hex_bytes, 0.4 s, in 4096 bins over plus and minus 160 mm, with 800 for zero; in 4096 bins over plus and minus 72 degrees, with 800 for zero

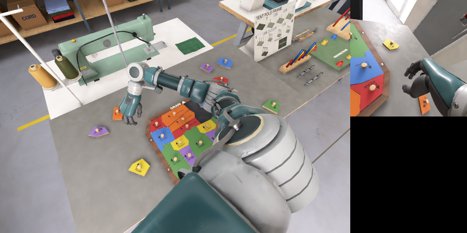R -178 614 350, 1 100 -1, -51 0 -86, 22, tips 15 28 124, 24 66 125, 6 65 125, -10 40 66, -22 39 60. Base. Head -44 59. Camera 697, 0 86 51, 100 0 0

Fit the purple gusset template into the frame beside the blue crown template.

497AC57FD800800800C4D800800800800800800800800800800800800800800800800800800800800
